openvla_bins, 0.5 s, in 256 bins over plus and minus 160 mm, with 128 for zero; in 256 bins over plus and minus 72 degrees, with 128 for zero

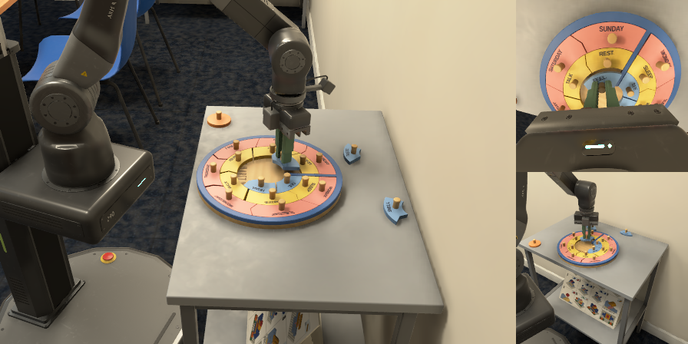R 54 -37 1133, -3 81 58, 47 53 -71, 12. Camera 681, 2 -81 -59

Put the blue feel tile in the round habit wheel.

128 131 130 128 128 128 20
